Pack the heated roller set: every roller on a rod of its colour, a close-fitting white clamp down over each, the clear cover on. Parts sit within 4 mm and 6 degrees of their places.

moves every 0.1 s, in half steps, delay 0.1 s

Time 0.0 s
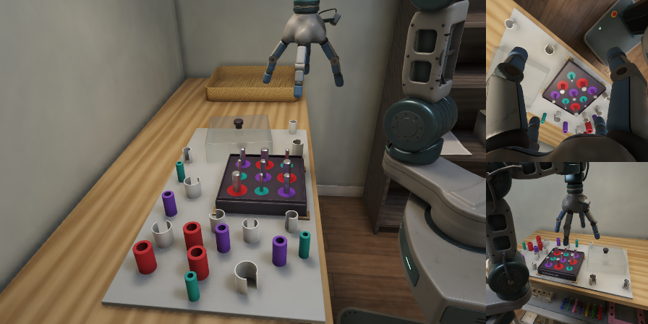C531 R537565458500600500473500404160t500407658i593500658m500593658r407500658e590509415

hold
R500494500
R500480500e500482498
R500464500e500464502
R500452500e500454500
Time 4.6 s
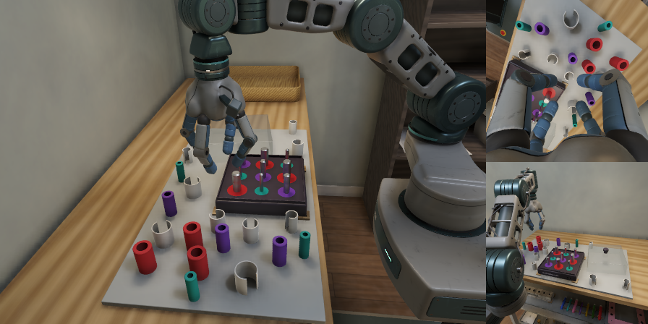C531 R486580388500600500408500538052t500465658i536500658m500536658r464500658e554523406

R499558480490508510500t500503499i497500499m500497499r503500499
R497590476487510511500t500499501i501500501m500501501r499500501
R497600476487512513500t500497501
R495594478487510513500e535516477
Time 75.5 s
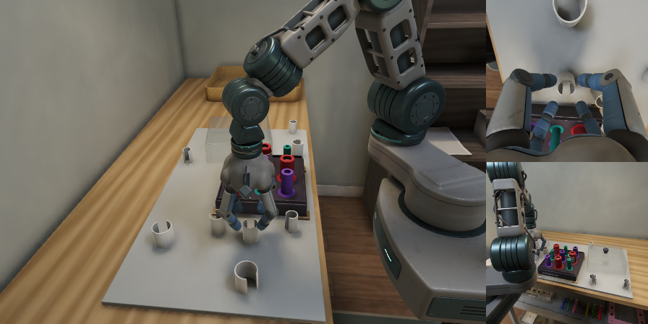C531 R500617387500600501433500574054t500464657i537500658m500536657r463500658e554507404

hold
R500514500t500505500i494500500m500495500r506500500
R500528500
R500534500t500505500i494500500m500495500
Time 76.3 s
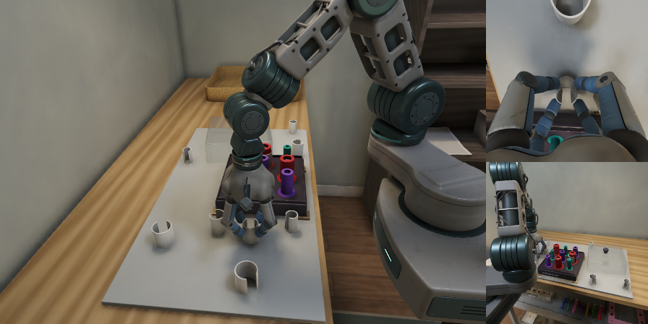C531 R500623387500600501433500575039t500472657i528500658m500529657r472500658e550509403

Rt500505500i494500500m500495500r506500500
Rt500501500i498500499m500499500r502500499
R500496500t500503498i493500497m500495498r506500497
R502478500t500506496i488500494m500490495r511500494
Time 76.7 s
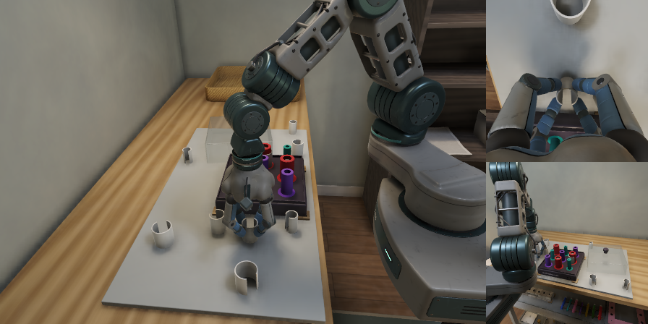C531 R500623387500600501433500574033t500474658i526500659m500526658r474500658e550509403

R502454502502502502500t500509496i485500493m500487494r514500494
R505430512506502504500t500508497m500488495
R507416524508502504500m500489495
R512414543508504504500
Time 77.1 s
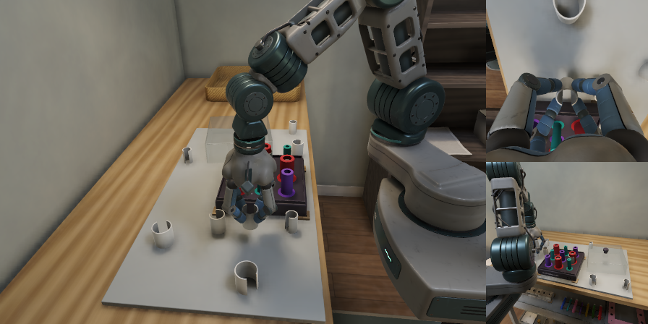C531 R501612389498600503434496575031t500475657i524500658m500525657r475500657e556505404

R516424559510504504500
R521438573510504504500
R524452583510504504500
R526466591510504504500
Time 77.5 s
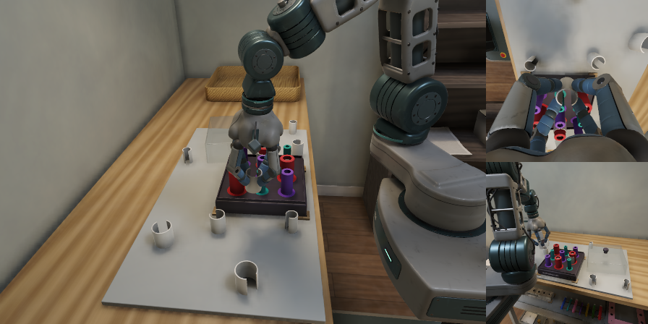C531 R504597402494599509436489576031t500475657i524500658m500525657r475500657e569501410

R526478593512504505500
R526490593512504505500
R526500591510504504500
R523510573508502504500
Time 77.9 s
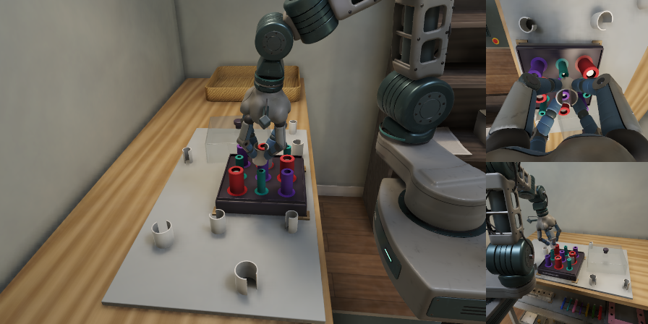C531 R509593421491598516439482577031t500475657i524500658m500525657r475500657e580499414

R514516551506502502500
R507512524
hold
hold
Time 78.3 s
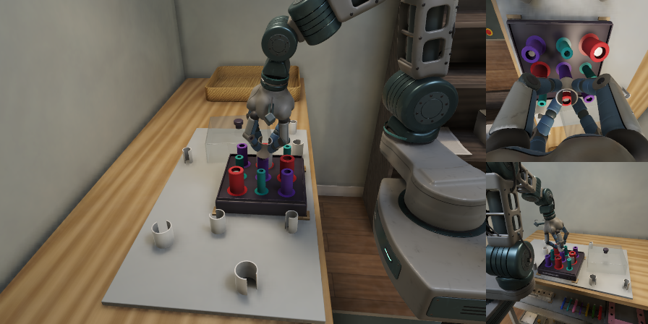C531 R512595431489598519440478577031t500475657i524500658m500525657r475500657e582499415

hold
hold
hold
R500510498502500502500
R500518498
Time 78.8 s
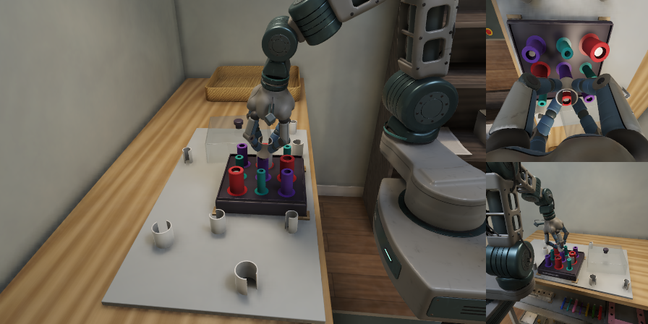C531 R512595431489598519440478577031t500475657i524500658m500525657r475500657e582499415

R498516502
R494508508498500498500
R492506510488500493500
R494512510478500489500
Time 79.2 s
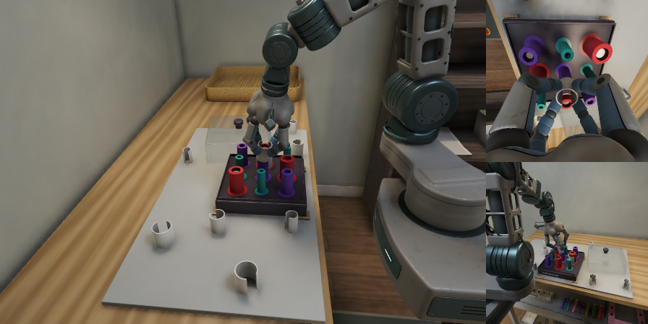C531 R511598431489597520440478577031t500475657i524500658m500525657r475500657e581499415

R495526512475500487500e463520524
R495540512475500487500
R498552506482500491500
R498556502
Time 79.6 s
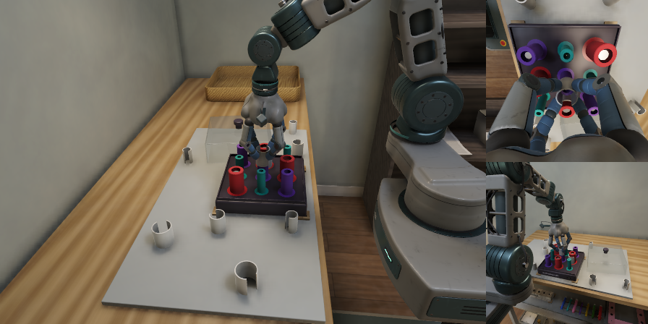C531 R510604433498600503439496579031t500475657i524500658m500525657r475500657e573503419

R500544498
R502526500
hold
hold
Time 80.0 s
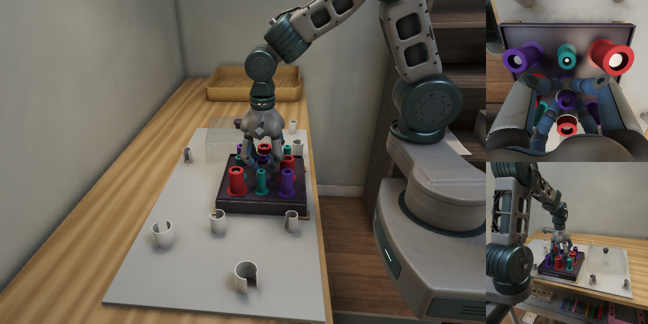C531 R510613433500600500439500579031t500475657i524500658m500525657r475500657e567505421

R500500500
hold
hold
R500500500t500504499i493500498m500494498r507500498
Rt500499500i499500500m500499500r499500500
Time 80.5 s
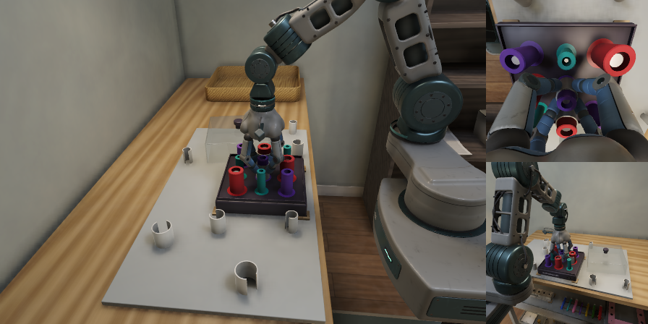C531 R510613433500600500439500579031t500475657i524500658m500525657r475500657e567505421

R500502500t500498500i502500500m500502500r498500500
R500498500t500496500i504500500m500504500r496500500
R500476500t500490500i512500499m500511500r490500500
R496452498t500487500i515500499m500514500r486500500
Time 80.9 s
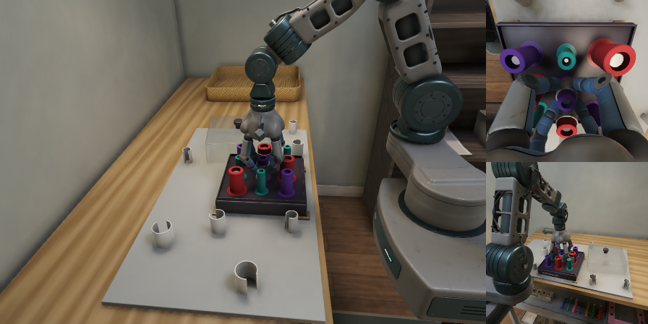C531 R510613433500600500439500579037t500472657i528500658m500528657r472500658e567505421

R479438483500494500500i511500499m500511500r489500499
R457438466500490500500
R434458451500488500500r498500500
R420480441500488500500
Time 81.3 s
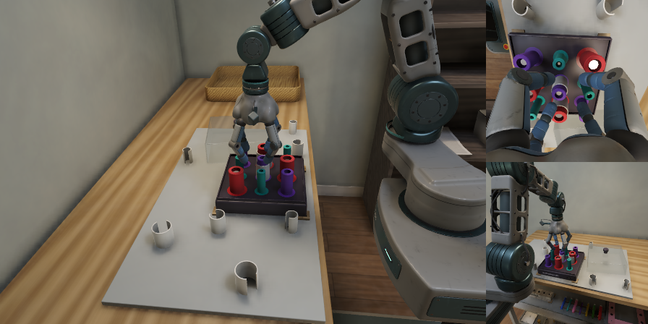C531 R504600428499600500435499576061t500460657i540500657m500540657r460500657e569503419

R415498436500486498500
R417506436500486498500
R417512436500486500500
R417516436500486502500
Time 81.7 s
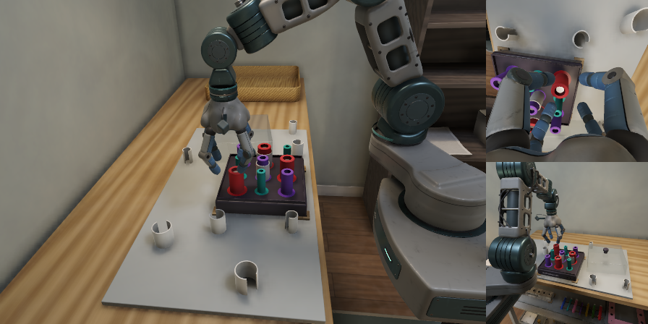C531 R487600415501600500428500570062t500460657i540500657m500540657r459500658e555506415

R417520436500486502500
R417524438500488502500
R419526438500488502500e425540469
R421530439500486502500
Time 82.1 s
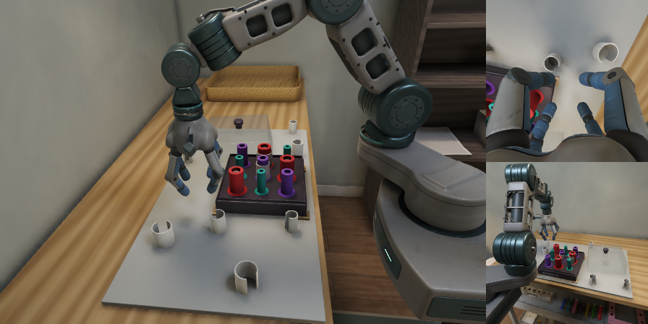C531 R469604401500600500422500562062t500460657i540500657m500541657r459500658e538511408

R422536441500486502500
R426542445500488500500
R444542458500490500500
R465536474500492502500
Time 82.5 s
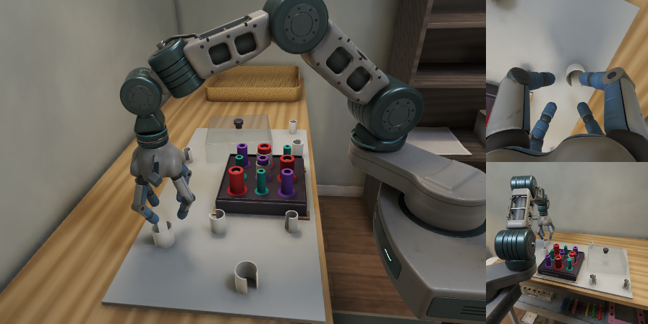C531 R454612389501600500416501555062t500460657i540500657m500541657r459500658e522521401

R484522489
hold
hold
hold
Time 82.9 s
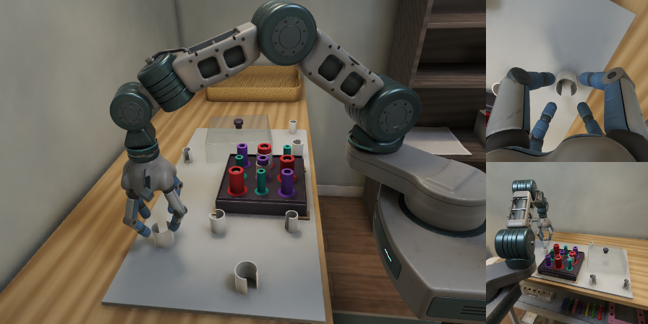C531 R450616386500600500415500553062t500460657i540500657m500541657r459500658e517525398

hold
R500514500t500505500i496500500m500495500r506500500
R500528500
R500534500t500505500i496500500m500495500r506500500
